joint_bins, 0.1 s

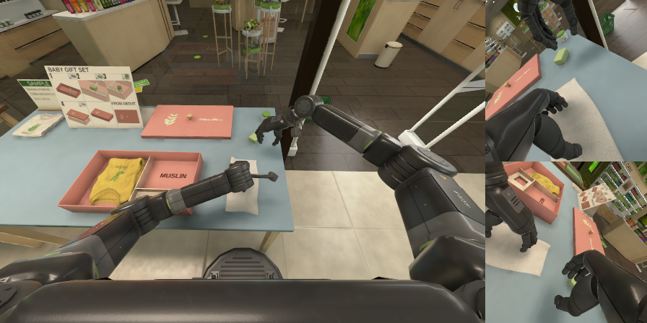R joints 68 34 -70 77 90 -58 -38, 555 -108 115, 6 0 -100, 32 95 2, 41, tips 14 19 125, 21 75 126, 4 75 126, -12 76 122, -28 77 109. L joints 40 15 -69 106 7 -91 69, 420 -7 27, 1 0 -100, -100 1 -1, 74, tips 15 -2 124, 21 -91 126, 4 -91 125, -12 -92 122, -27 -90 109. Torso joints 329. Base. Head 0 52. Camera 75 -1 615, 60 0 -80, 0 -100 0

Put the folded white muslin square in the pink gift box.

128 128 128 128 128 128 128 108 128 128 128 128 128 128 128 128 128 128 128 128 128 128 128 127 128 128 127 127 129 128 197 128 128 128 128 128 128 128 128 128 128 128 128 128 128 128 128 128 128 128 128 128
